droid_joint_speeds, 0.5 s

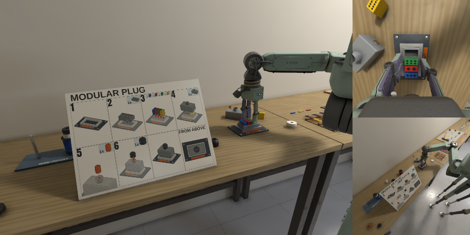R joints 67 98 -82 126 -82 95 -30, 615 -41 58, 2 -9 -100, -100 0 -2, 44. Torso joints 611. Base. Camera -14 495 390, 88 -26 -38, -30 -95 -5

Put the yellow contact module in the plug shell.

[0.10, 0.02, 0.12, -0.22, 0.10, 0.07, -0.79, 0.59, -0.001, 0.000, 0.000, 0.000]
